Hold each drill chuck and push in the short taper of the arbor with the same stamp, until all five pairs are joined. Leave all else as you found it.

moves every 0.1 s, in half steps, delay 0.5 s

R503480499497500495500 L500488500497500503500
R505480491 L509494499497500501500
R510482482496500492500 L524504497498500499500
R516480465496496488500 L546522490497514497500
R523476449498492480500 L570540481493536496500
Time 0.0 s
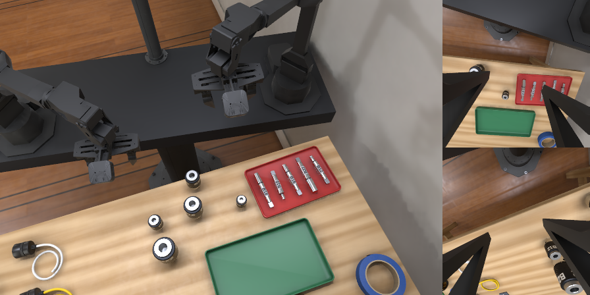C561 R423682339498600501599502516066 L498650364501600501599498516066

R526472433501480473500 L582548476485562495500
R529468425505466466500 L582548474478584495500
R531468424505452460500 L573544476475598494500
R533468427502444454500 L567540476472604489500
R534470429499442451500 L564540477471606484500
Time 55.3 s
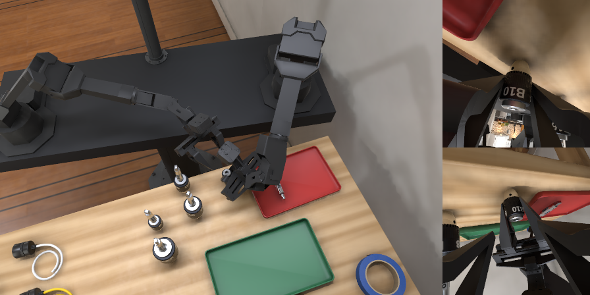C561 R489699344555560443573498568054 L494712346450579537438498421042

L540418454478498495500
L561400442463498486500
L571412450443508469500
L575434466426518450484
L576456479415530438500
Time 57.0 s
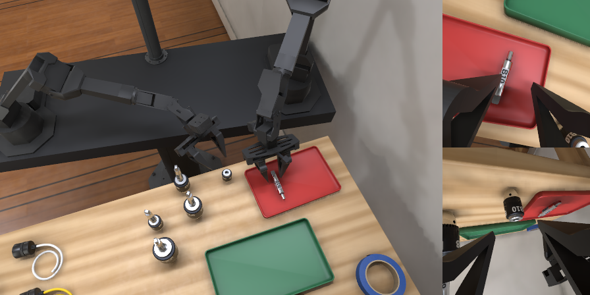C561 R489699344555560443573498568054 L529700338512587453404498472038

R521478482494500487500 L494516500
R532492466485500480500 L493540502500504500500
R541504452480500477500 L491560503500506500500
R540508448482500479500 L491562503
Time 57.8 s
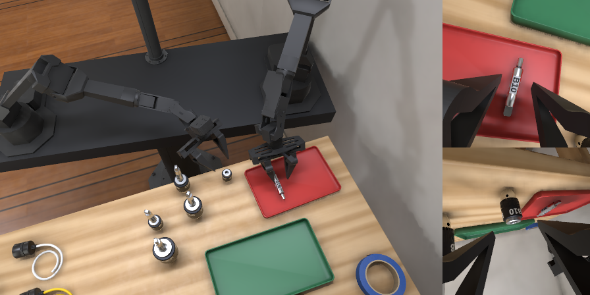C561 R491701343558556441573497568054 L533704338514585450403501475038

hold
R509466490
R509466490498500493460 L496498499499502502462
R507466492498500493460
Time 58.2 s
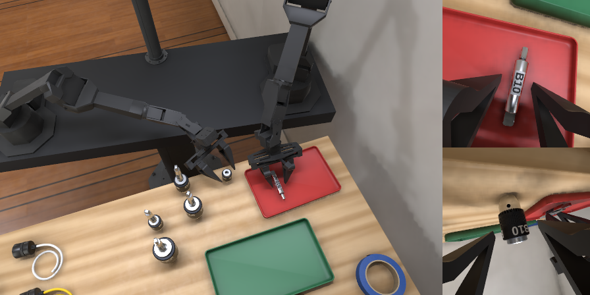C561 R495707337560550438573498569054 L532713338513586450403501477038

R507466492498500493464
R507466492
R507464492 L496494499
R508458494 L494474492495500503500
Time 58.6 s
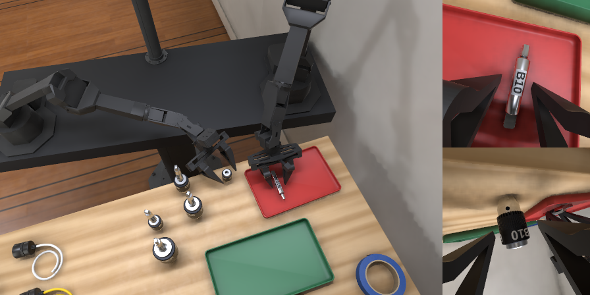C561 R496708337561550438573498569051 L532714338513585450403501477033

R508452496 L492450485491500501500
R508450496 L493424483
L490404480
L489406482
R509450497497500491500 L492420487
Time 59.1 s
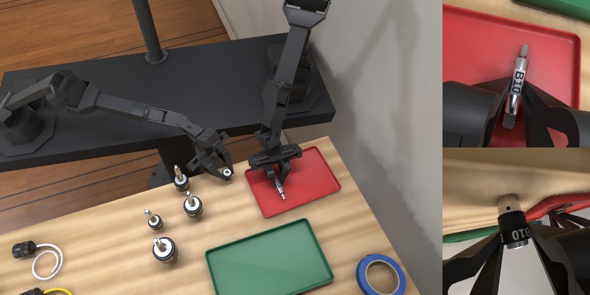C561 R496708337561550438573497569029 L532714338512586450402501478016

L491440489
hold
hold
hold
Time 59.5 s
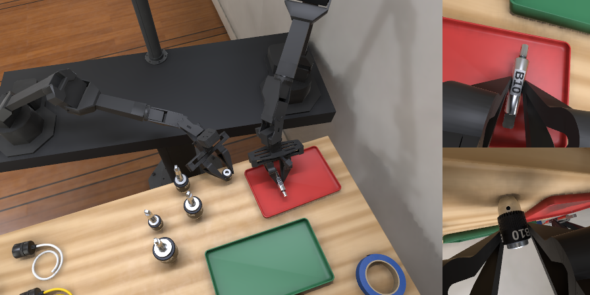C561 R496708337560550438573498569029 L533707338514585450402503478016

L479466487494500506500
L466464487499496510500
L455460489513478519500
L448460491530458531500
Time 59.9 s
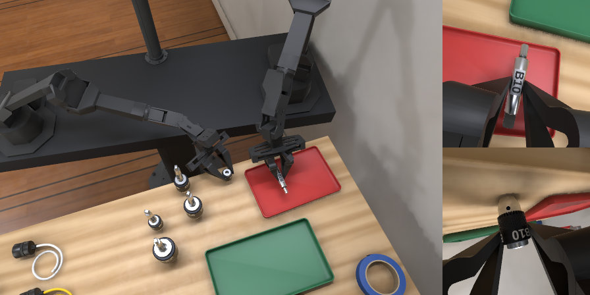C561 R496708337560550438573498569029 L533702338513585450403502477016

L442464498549444544500
L437464500562440554500
L436464502570442561500
L436462502577448567500
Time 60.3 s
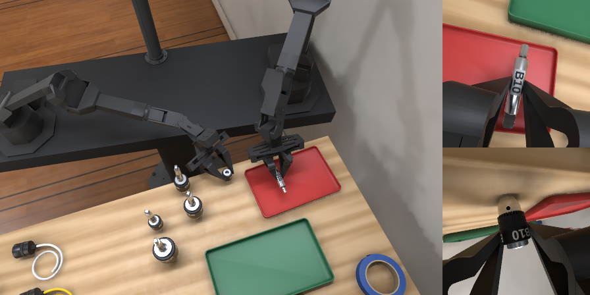C561 R496708337560550438573498569029 L531701338513586451403500475016

L435460504579456574500
L433458505579466579500
L435456506576474582500
L431454505574484583500
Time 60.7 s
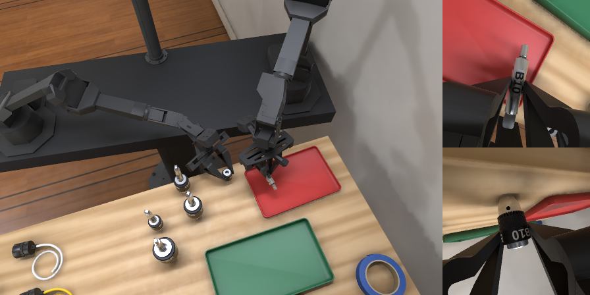C561 R496708337560550438573498569029 L523698339503598480415492447016

L420450505565494578500
L410450506553504570500
L417464504532506551500
L434480503515506530500
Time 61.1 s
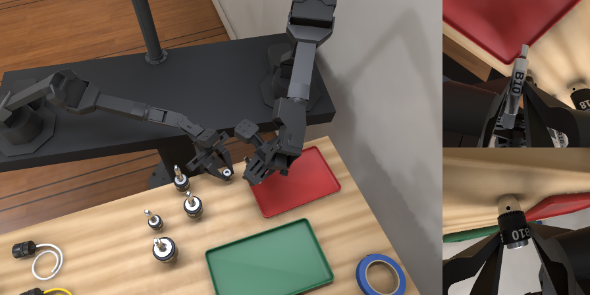C561 R496708337560550438573498569029 L513695342466591521435493425016

L454494506
L472500508501502509500
hold
hold
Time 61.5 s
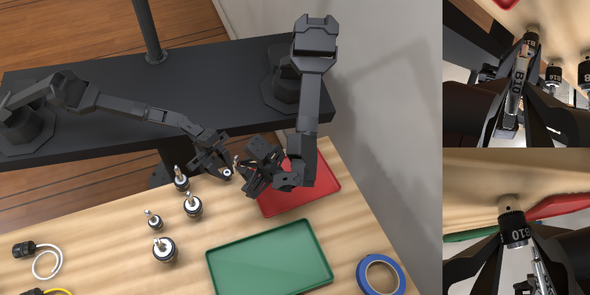C561 R496708337560550438573498569029 L502690344434558548440498420016

hold
hold
L500484500494500500500
L502482501492500499500
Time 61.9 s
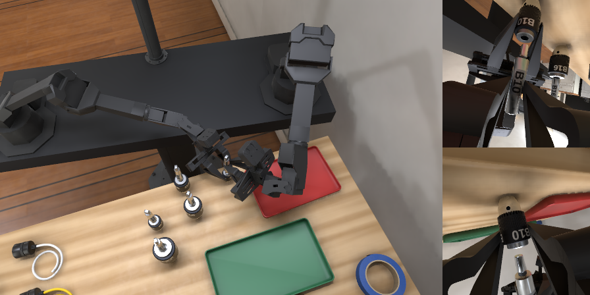C561 R496708337560550438573498569029 L495691345431550552439497421016

L504490501
L502498501496500501500
L502498501
L501498498
L501502498
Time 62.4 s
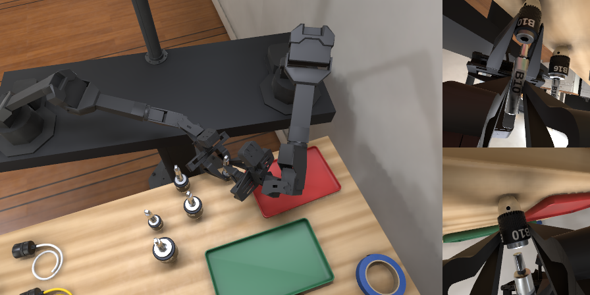C561 R496708337560550438573498569029 L495692346430549552439497421016

L501506498
L501512498
L501514498
hold
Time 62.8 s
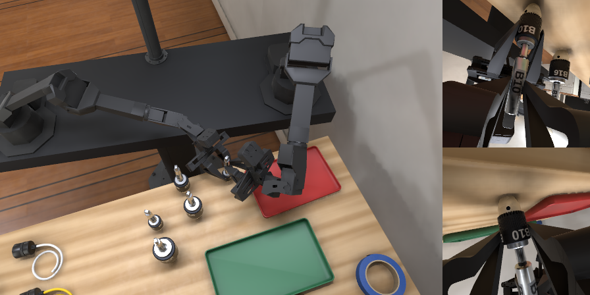C561 R496708337560550438573498569029 L496693346431551552439497421016

hold
L501496498
hold
L501498498
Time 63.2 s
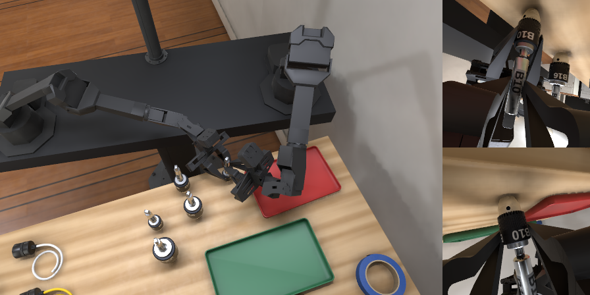C561 R496708337560550438573498569029 L496695346431551552439497421016

R509454499 L503506499499500497500
R509458499498500493500 L506518500497500495500
R506468500 L510528501499500491500
R504478501499498497500 L511538504501500490500
R504480501 L513540504502500488500
L513534504501500490500
L508516501500500494500
L503496499498500499500
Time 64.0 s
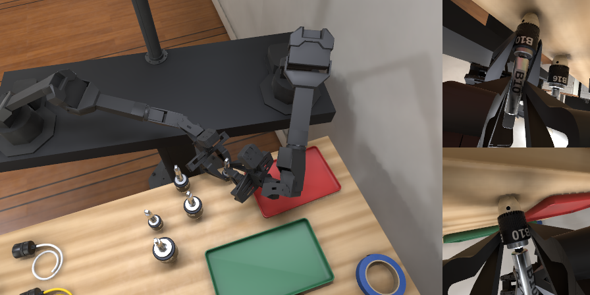C561 R496708337560550438573498569029 L496697346431551552439497421016

L497474495494500504500
L495458490489500507500
L495454490
hold
L493454489
hold
R504478501 L493456489
R506464500498500493500 L496468492492500506500
R508450501499500491525 L497478495495500503500
R510446501 L497482495
hold
R511446499497498491500
R510442501
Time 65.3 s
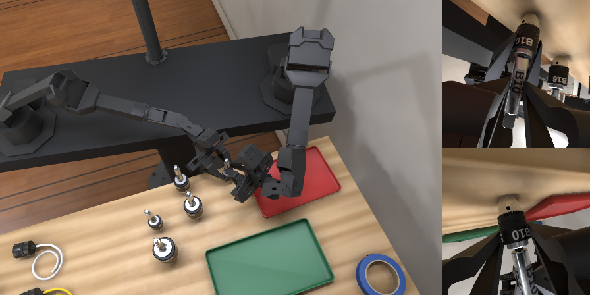C561 R496708337560550438572498569029 L496697346431551552439497421016

R503426511
R487410525499500491500 L497480495
R464382551509502503500 L498472493492500504500
R444358580523504518500 L496464492
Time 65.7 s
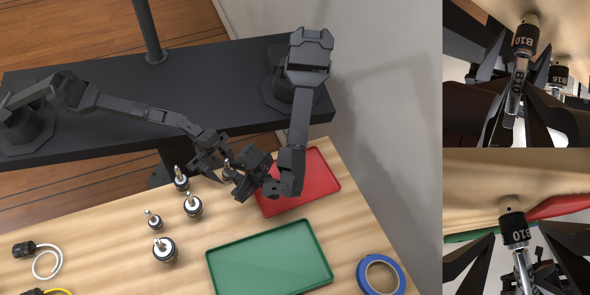C561 R496708337560550438573498569054 L496697346431551552439497421016

R429344605541498530500 L497454489491498503500
R424346614552492534500 L499448485
R431372599548488526500 L509448467492498504500
R446400573535490514500 L519452449494500504500
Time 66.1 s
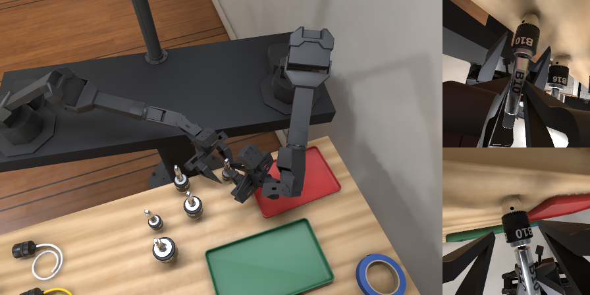C561 R494707337559551438573498568054 L496697346431551552439497421016

R470422545520494502500 L533458427495498503500
L542472413
L546480406
L543486407
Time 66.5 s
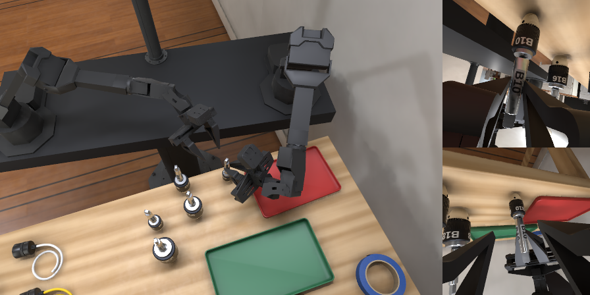C561 R482692352546574451572501569054 L496696346431551552439498421016

L536494423
L525502445
L513502466493500502500
L502498480
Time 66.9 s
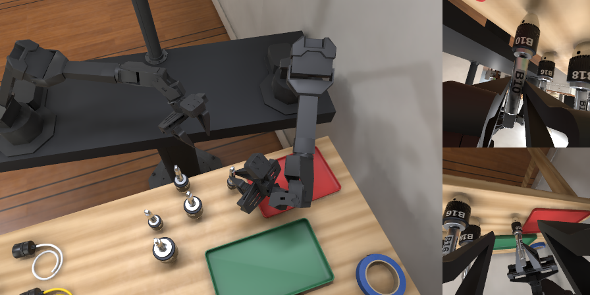C561 R477688358541583461571498571054 L500693336431551551439498421016

L499492489
L496488494
L495488496495500503500
hold
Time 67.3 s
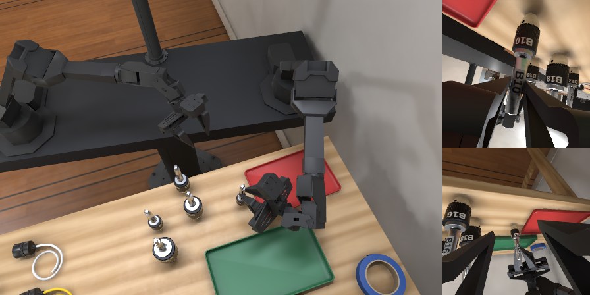C561 R477688358541583462571498571054 L506695325431551551440498420016

hold
L497482495
L499476496493500502522
L500474494
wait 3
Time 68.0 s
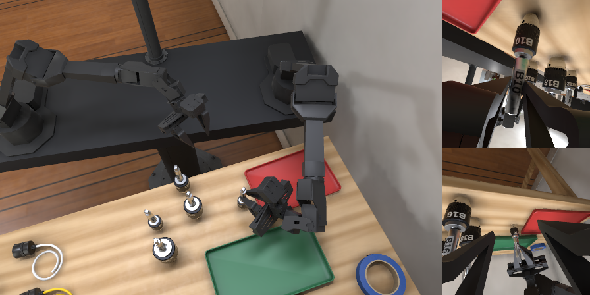C561 R477688358541583462571498571054 L506697325431551551439498421016

L509470486
L520460477492498499500
L542432461479498487500
L566408446466498470500
L585392435454498453500
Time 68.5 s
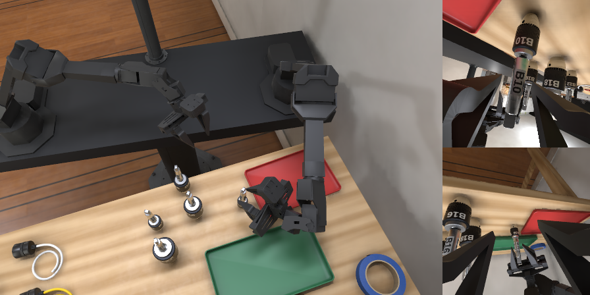C561 R477688358541583462571498571054 L506697325431551551439498421038

L590382431449498445500
L578390442454496455500
L559408456464494469500
L536432474
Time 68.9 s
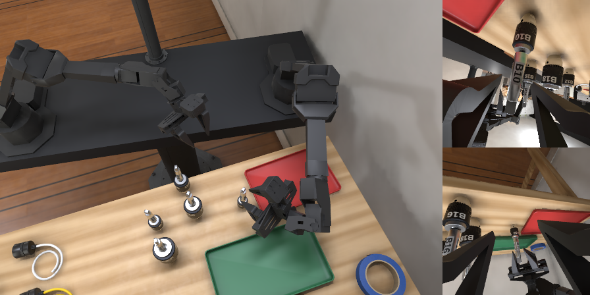C561 R477688358541583462571498571054 L509693322433555550439497421038

hold
hold
hold
hold
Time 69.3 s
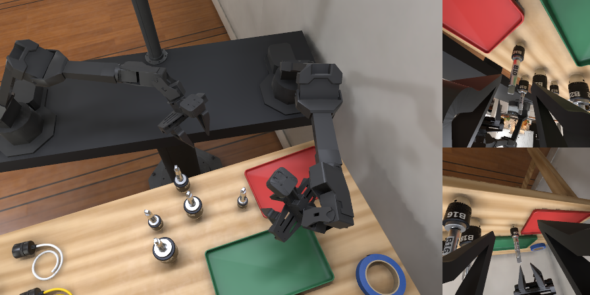C561 R477688358541583462571498571054 L521682313451579536439498421038

hold
hold
hold
hold
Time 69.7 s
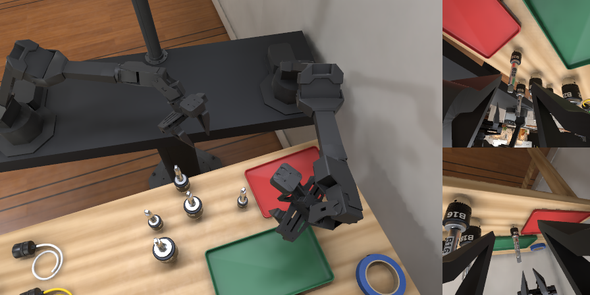C561 R477688358541583462571498571054 L524679311454583531440497420038

hold
hold
hold
hold
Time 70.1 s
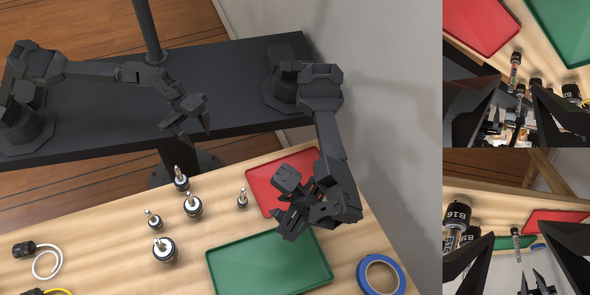C561 R477688358541583462571498571054 L524679311454583531440497420038

hold
hold
hold
hold
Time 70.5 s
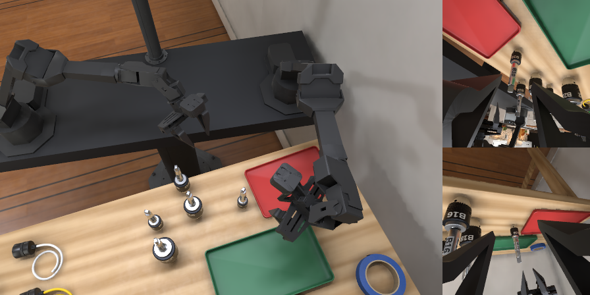C561 R477688358541583462571498571054 L524679311454583531440497420038

done
